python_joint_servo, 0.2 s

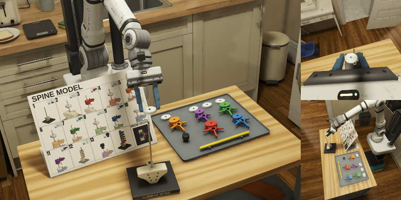R joints -5 14 99 -25 26 -145, 699 12 1134, 67 -13 -73, -19 -98 -1, 42. Torso joints 464. Base. Camera 1768 -372 1893, -79 29 -54, 38 92 -6
arm.servo_j([-0.084, 0.253, 1.736, -0.435, 0.452, -2.538])
arm.gripper.move(0.042)
torso.move(0.464)
base.move(0.000, 0.000, 0.000)

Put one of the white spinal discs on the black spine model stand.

arm.servo_j([-0.056, 0.272, 1.722, -0.409, 0.434, -2.581])
arm.gripper.move(0.032)
